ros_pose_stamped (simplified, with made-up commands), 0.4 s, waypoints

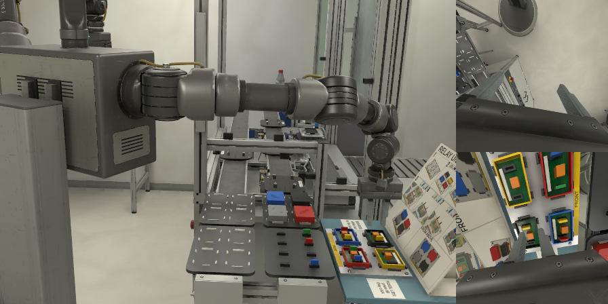R 533 -619 73, 0 -1 -100, -50 87 -1, 26. L 376 292 437, 0 0 -100, 0 100 0, 110. Base. Camera -732 -928 598, 82 52 -26, 54 -84 2
right_pose: {position: {x: 0.5330, y: -0.6192, z: 0.0729}, orientation: {x: -0.257, y: 0.966, z: -0.004, w: 0.001}}
right_gripper: {position: 0.0258}
left_pose: {position: {x: 0.3763, y: 0.2919, z: 0.4370}, orientation: {x: 0.000, y: -1.000, z: 0.000, w: 0.001}}
left_gripper: {position: 0.1100}
base: {forward: 0.0000, left: 0.0000, turn_left: 0.000}

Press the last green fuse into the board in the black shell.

right_pose: {position: {x: 0.4571, y: -0.4749, z: 0.0783}, orientation: {x: -0.254, y: 0.967, z: 0.001, w: -0.002}}
right_gripper: {position: 0.0273}
left_pose: {position: {x: 0.3755, y: 0.2924, z: 0.4370}, orientation: {x: 0.000, y: -1.000, z: 0.000, w: 0.000}}
base: {forward: -0.0001, left: 0.0000, turn_left: 0.000}
